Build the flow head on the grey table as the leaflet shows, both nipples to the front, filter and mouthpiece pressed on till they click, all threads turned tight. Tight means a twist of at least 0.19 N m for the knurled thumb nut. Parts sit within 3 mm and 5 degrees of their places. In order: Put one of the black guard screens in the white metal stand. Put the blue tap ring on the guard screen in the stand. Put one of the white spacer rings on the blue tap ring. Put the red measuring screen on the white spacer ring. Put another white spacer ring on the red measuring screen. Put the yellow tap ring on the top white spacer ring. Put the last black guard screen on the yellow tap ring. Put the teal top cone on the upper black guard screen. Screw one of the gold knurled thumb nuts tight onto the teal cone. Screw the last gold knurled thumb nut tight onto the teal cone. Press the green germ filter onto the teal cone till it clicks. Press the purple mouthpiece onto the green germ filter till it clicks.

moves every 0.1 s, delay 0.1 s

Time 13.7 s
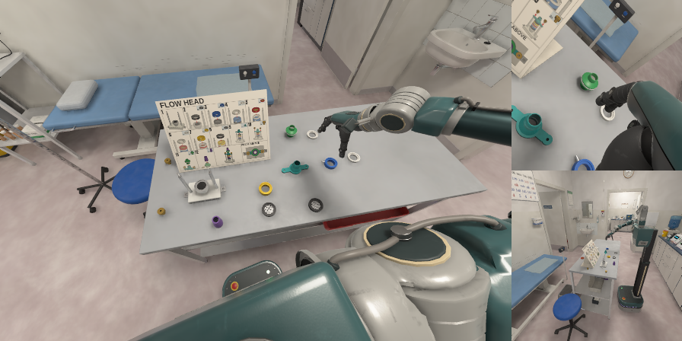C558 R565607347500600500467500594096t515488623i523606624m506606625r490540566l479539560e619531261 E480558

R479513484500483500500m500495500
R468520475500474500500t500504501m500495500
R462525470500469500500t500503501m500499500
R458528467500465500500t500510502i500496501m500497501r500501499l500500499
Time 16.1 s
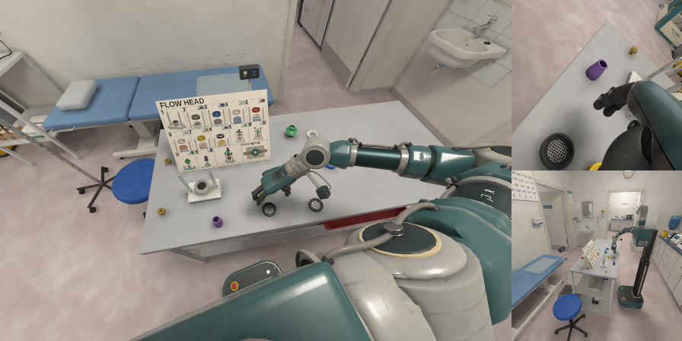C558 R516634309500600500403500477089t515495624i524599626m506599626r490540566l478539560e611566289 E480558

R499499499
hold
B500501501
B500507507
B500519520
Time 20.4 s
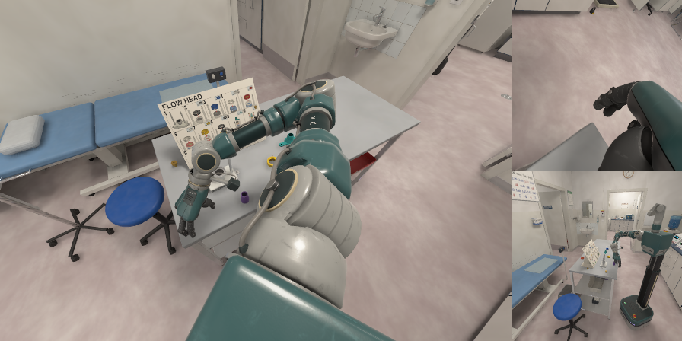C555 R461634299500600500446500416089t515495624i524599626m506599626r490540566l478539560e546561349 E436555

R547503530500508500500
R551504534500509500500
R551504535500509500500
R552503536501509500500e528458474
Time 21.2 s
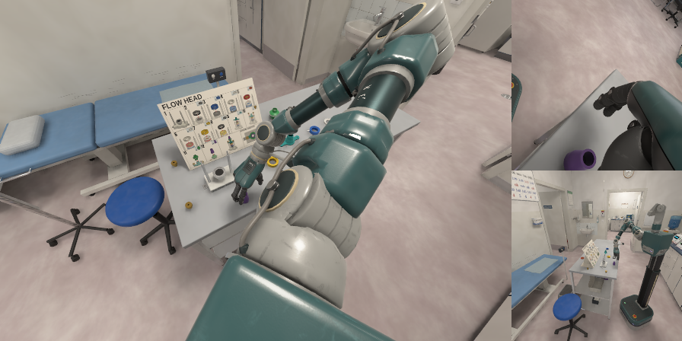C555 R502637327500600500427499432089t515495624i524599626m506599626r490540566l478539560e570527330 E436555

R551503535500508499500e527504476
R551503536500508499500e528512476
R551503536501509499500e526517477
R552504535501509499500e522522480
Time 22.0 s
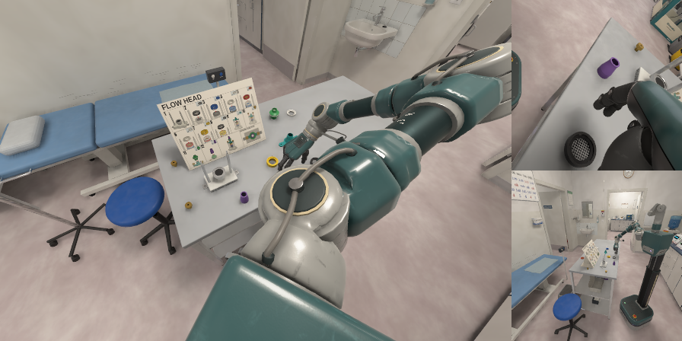C555 R545640357499600500412499453089t515495624i524599626m506599626r490540566l478539560e588541313 E436555

R551503536500509499500e502532502
R550505535500509499500
R546507533501508499500
R532510524501505499500e493540509
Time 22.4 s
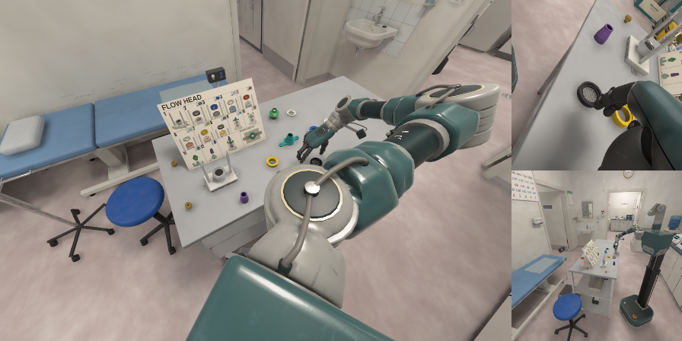C555 R567642371499600500406499465089t515495624i524599626m506599626r490540566l478539560e587553315 E436555

R518512514501503499500e495540505
R508511506e494526505
R504506503500501498500e493513507
hold
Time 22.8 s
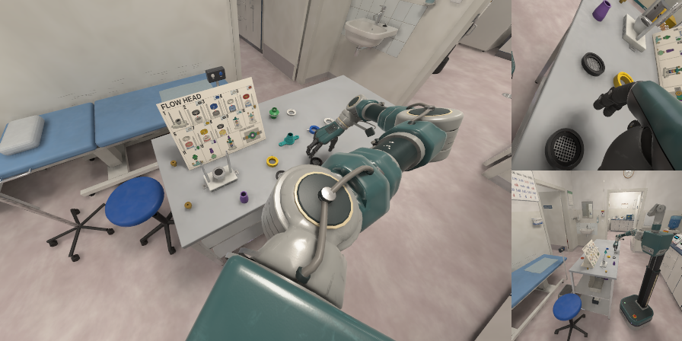C555 R575646377499600500405499469089t515495624i524599626m506599626r490540566l478539560e586563316 E436555

hold
hold
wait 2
R497499500
hold
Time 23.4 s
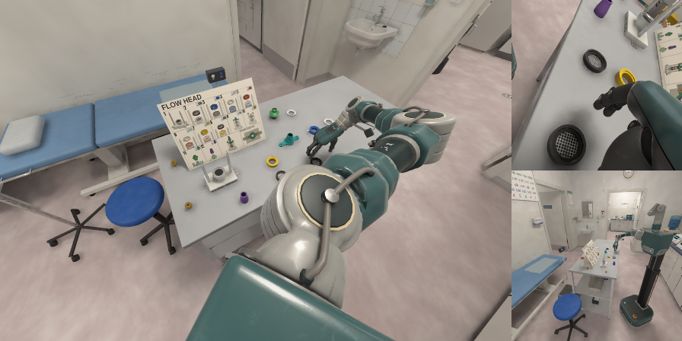C555 R575647377500600500405500469089t515495624i524599626m506599626r490540566l478539560e586564316 E436555

hold
hold
Rt500503500i500499500m500498500
R498502498t500505500i500497500m500496500
R498504498t500505500m500496500
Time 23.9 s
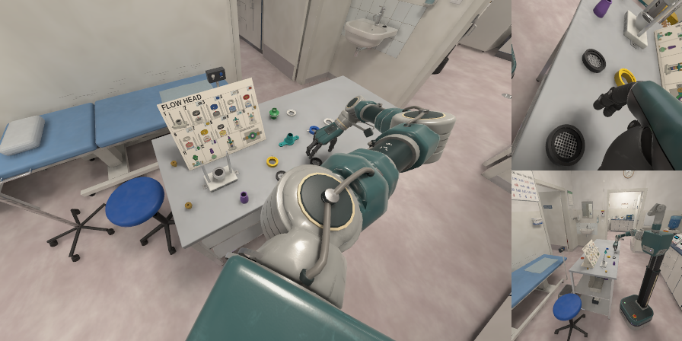C555 R575647377500600500405500469085t515497624i524597626m506597626r490540566l478539560e586564316 E436555

R498505497t500504500i500497500m500495500
R497505497i500497500
R497505497i500497500
R498505498t500501500i500502500
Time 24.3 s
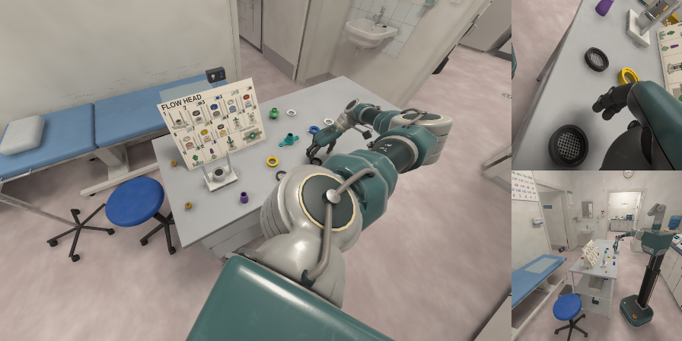C555 R574650377500600500405500469076t515501624i524593626m506592626r490540566l478539560e586566316 E436555

R498505498t500508500i500499500m500497499r500500499l501500499e497511501
R498505498t500501500i500499500m501500500r500500501l501500500
R498504497t500503500i500499500m500498500r500500501
R498505497t500496500i500499500m500501501r500500501
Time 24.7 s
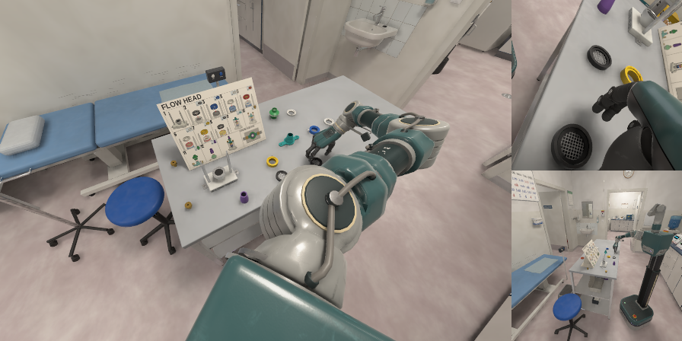C555 R574652376500600500405500469072t515504625i524593626m507591625r490540566l479539560e586568315 E436555

R497505497m500501500
R498505498
R498505498
R498505498
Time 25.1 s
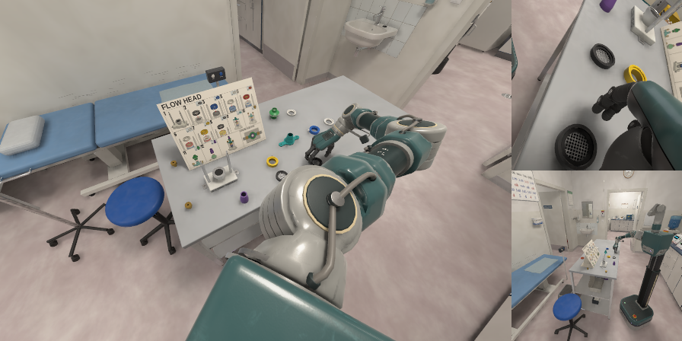C555 R574654376500600500405500469075t515502625i524592626m506592625r490540566l479539560e585569315 E436555

R498505498e496510502
R498505498e496511501
R498505498e496511502
R498505498
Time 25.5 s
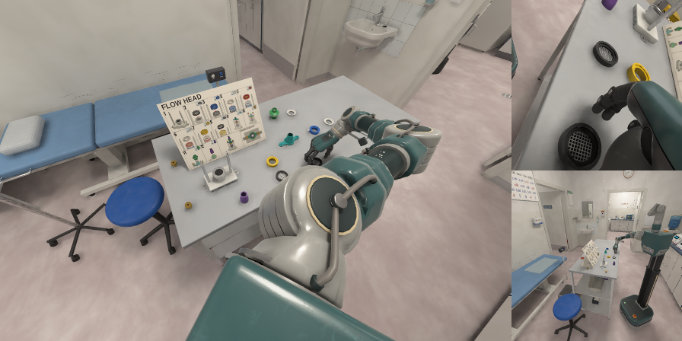C555 R574657375500600500405500469075t515502625i524592626m506592625r490540566l479539560e585572315 E436555

R498505499
R499505499
R498505499
R498505499
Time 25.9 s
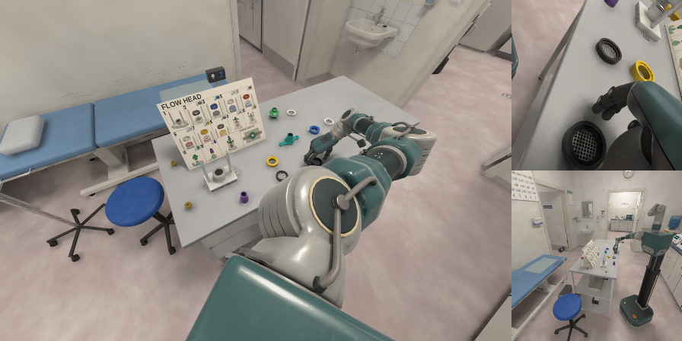C555 R574659375500600500405500469075t515502625i524592626m506592625r490540566l479539560e584574315 E436555

R499505499e494511502
R499505499
R498505498
R498505499
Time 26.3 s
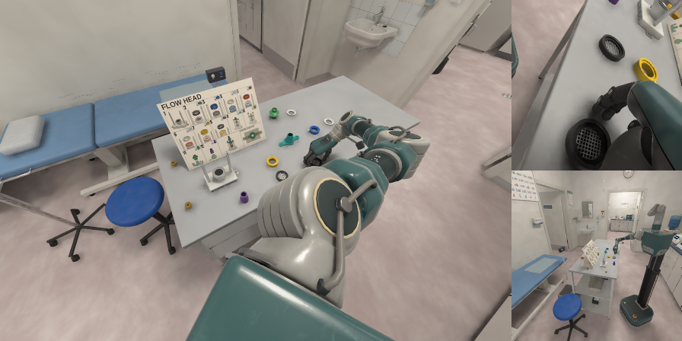C555 R573661375500600500405500469075t515502625i524592626m507592625r490540566l479539560e583577315 E436555

R499499499
hold
R499499499
hold
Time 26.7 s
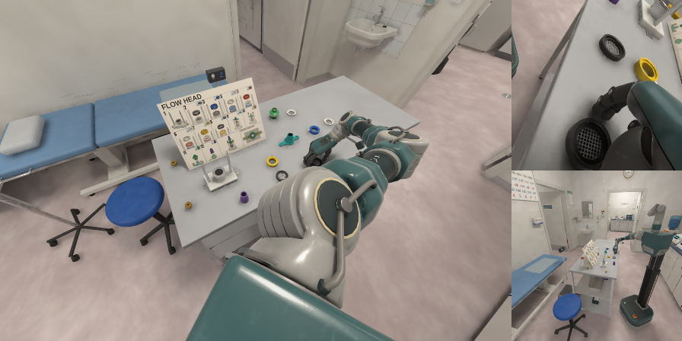C555 R574661375500600500405500469076t515501624i524592626m507592625r490540566l479539560e583577315 E436555

hold
hold
R500498498t500502500m500497500
R502498497t500508500i500494500m500492500
Rt500512500i500490500m500488500e497506500
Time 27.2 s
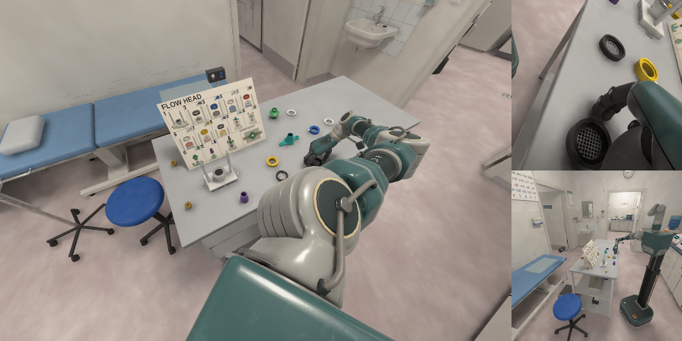C555 R574661375500600500405500469071t515504624i524591626m506589625r490540566l479539560e583577315 E436555

R500499498t500511500i500490500m500488500
Rt500511500i500490500m500488500
Rt500509500i500489500m500495500
Rt500501500i500501500m500499500r500500499
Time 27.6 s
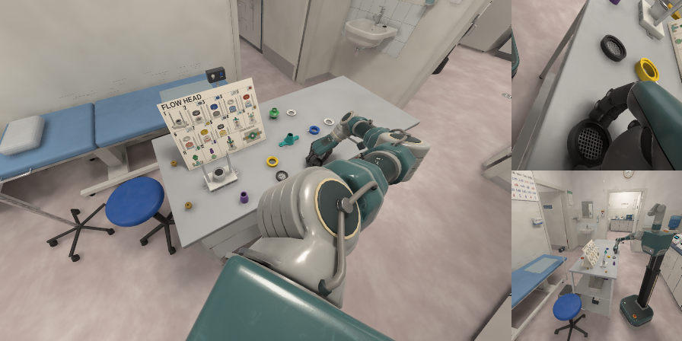C555 R575661375500600500405500469050t515513625i524578626m506578626r490540566l479539560e583578314 E436555

Rt500506499i500502499m500498499r500500498l500500498
Rt500511498i499500499m500495498r500500497l500500497
Rt500510499i500497499r500500497l501500497
Rt500511499i500494500m500491499r500500497l501501497
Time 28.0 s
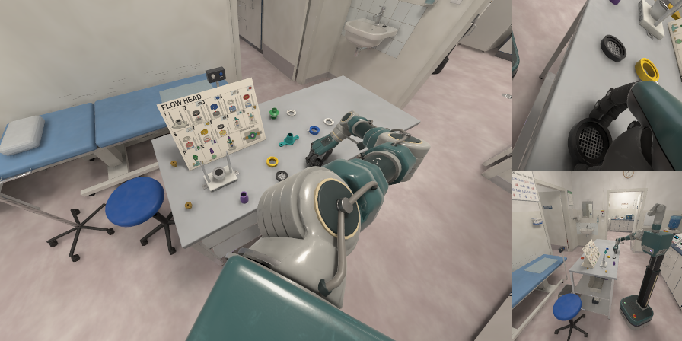C555 R575661375500600500405500469050t516515624i523580625m507579625r490540564l479539557e583578314 E436555

Rm500490499r500500497
Rr500500497l500500498
R498496499t500512499r500500497l500500498
R498485499
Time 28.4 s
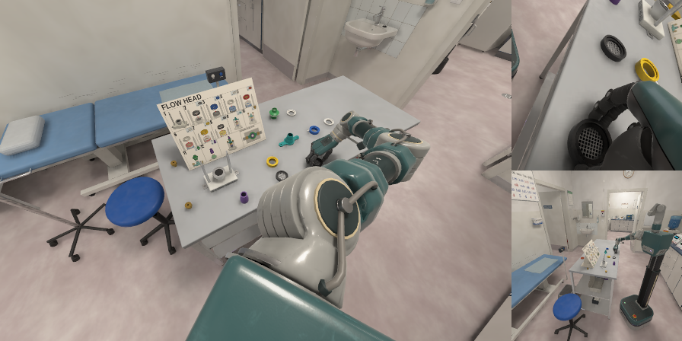C555 R575661375500600500405500469049t515514624i524578626m507578626r490540560l479540554e583578314 E436555

R499471498m499492498r500501497l500501498
R499458498
R497451498
R488450497500501500500m500492498r500501499l500501499
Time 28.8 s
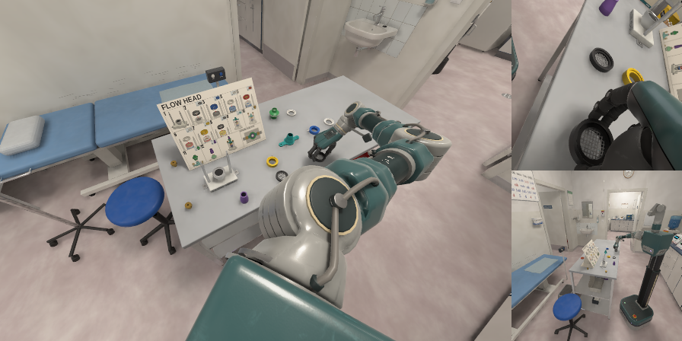C555 R574646375500600500405500469048t515514625i524578626m506578626r490541557l479541552e588570310 E436555

R477453494500502500500e511475488
R460464491500504500500
R447475488499506500500r499501499l500501499
R439483488499507501500
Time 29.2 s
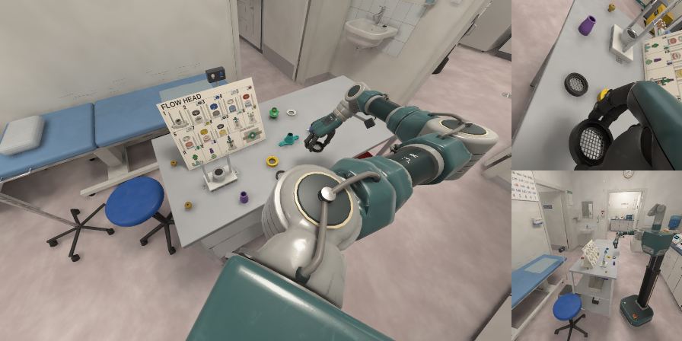C555 R560630372501600500403501475048t515514625i524578626m506578626r490542557l478542551e593561304 E436555

R437486487500507501500
R436488487500506501500
R436488486500507500500
R436488487500507500500
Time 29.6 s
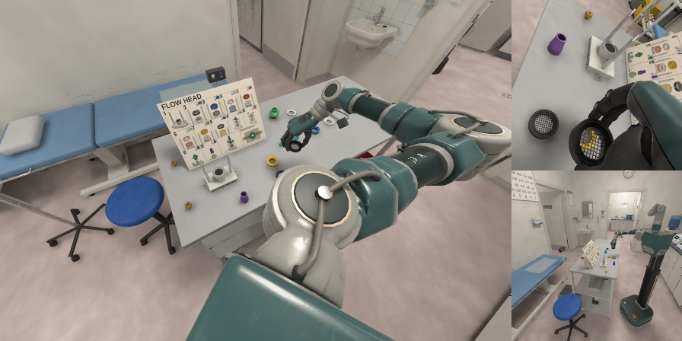C555 R535625367501600500401501484048t515514625i524578626m506578626r490542556l478542551e593558304 E436555

R436488487500507501500
R436488487500507501500
R436488486500507501500
R436488486500506500500
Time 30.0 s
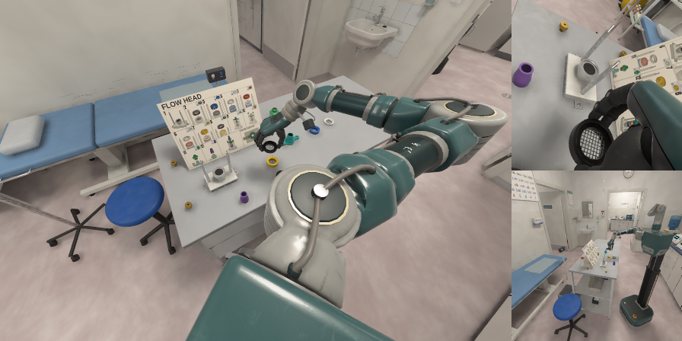C555 R509620362500600500400500494048t515514625i524578626m506578626r490542556l478542551e590553312 E436555

R437488486500506500500
R437488487500507500500e475494534
R437488487500507501500e473498534
R438489487501507501500e466500536
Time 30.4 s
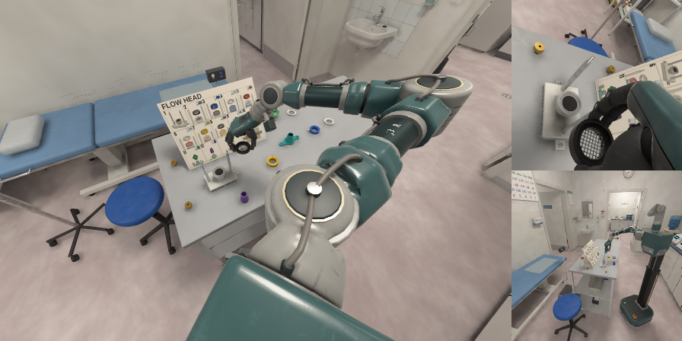C555 R483615357501600500400501503048t515514625i524578626m506578626r490542556l478542551e580550326 E436555

R442491487501507501500e464500534
R457499489500505500500
R474507493500503500500
R487508496500502501500
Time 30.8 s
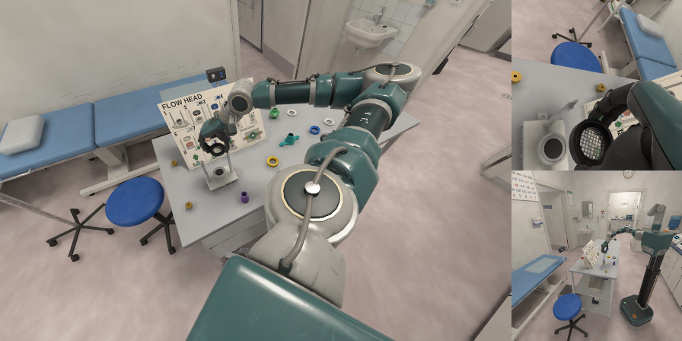C555 R465615353501600500400501509048t515514625i524578626m506578626r490542556l478542551e568551337 E436555

R494505497
hold
R500500498
hold
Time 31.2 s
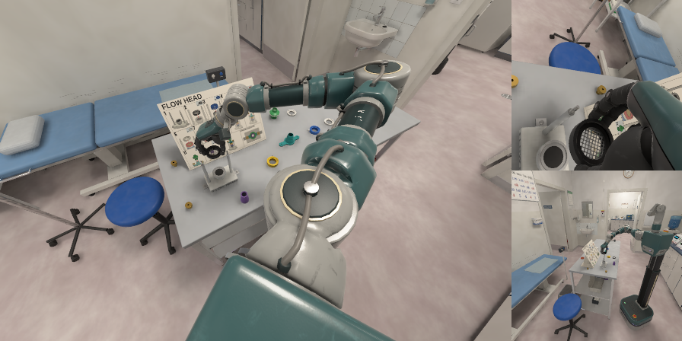C555 R463616353500600500401500510048t515514625i524578626m506578626r490542556l478542551e566551338 E436555

hold
hold
hold
R501500498
R502500498
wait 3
R498510498
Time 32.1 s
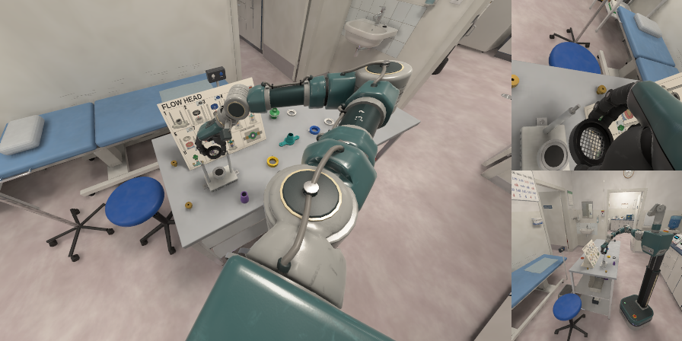C555 R464616353500600500401500510048t515514625i524578626m506578626r490542556l478542551e567551338 E436555

R496522499
R496531499
R498532499
R500529498
